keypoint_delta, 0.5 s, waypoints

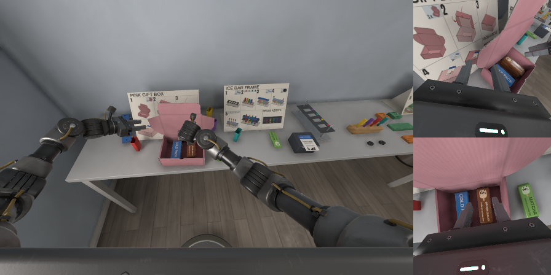R -83 601 500, -8 83 56, 99 2 10, 44. L -344 549 545, 66 47 59, 66 0 -75, 44. Base. Head 0 50. Camera 1619, 0 77 64, 100 0 0

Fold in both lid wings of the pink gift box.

R592460518444468498432472538 L501501501499500501499500501 B500500500 E499500
